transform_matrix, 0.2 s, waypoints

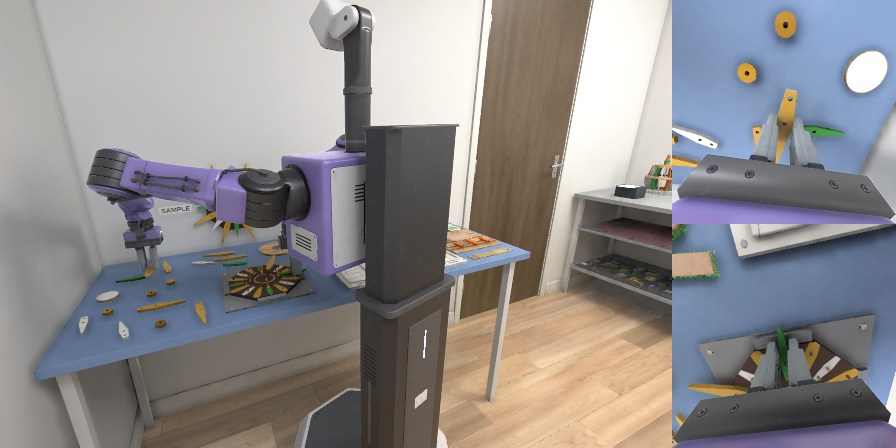R 279 59 27, 0 0 -100, -97 26 0, 16. L 566 419 48, 0 0 -100, 35 94 0, 21. Base. Camera -526 516 455, 76 -58 -29, -62 -79 -2
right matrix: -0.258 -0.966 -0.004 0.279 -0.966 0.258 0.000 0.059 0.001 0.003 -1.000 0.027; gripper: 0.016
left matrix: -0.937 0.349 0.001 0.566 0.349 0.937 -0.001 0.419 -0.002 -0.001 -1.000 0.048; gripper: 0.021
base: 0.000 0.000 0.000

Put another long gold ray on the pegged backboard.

right matrix: -0.259 -0.966 -0.005 0.279 -0.966 0.259 0.000 0.059 0.002 0.005 -1.000 0.028; gripper: 0.031
left matrix: -0.946 0.324 0.001 0.564 0.324 0.946 -0.001 0.414 -0.002 -0.001 -1.000 0.063; gripper: 0.000
